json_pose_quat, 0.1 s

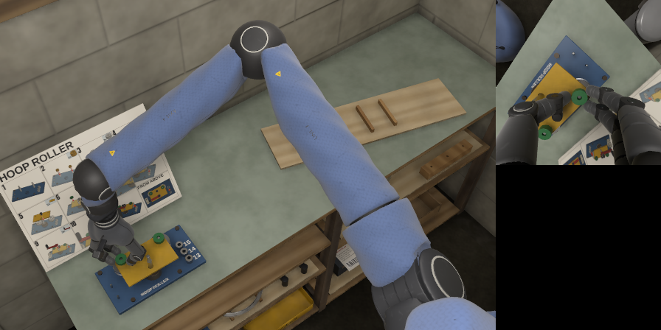R 701 -523 83, 0 0 -100, 95 -32 0, 23, tips 0 -25 176, 15 22 178, -15 20 178. Base. Camera 376 228 1407, 0 -62 -79, -100 2 -2
{"arm": {"position": [0.701, -0.523, 0.083], "rotation": [0.001, 0.813, 0.583, -0.001], "gripper": 0.023, "thumb": [0.000, -0.025, 0.176], "index": [0.015, 0.022, 0.178], "middle": [-0.015, 0.020, 0.178]}, "base": [0.000, 0.000, 0.000]}

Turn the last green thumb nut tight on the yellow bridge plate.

{"arm": {"position": [0.701, -0.524, 0.085], "rotation": [0.001, 0.671, 0.742, -0.001], "gripper": 0.027, "thumb": [0.000, -0.027, 0.176], "index": [0.015, 0.023, 0.178], "middle": [-0.015, 0.021, 0.178]}}
